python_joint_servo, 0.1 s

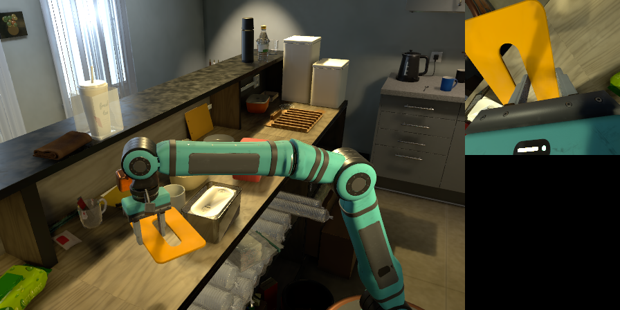R joints -32 16 67 0 96 68, 700 399 177, 0 1 -100, 59 81 1, 51. Base. Camera 210 1043 774, 33 -84 -43, -93 -36 -2
arm.servo_j([-0.558, 0.281, 1.177, 0.004, 1.675, 1.186])
arm.gripper.move(0.051)
base.move(0.000, 0.000, 0.000)

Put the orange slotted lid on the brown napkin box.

arm.servo_j([-0.527, 0.177, 1.290, 0.000, 1.675, 1.365])
arm.gripper.move(0.046)
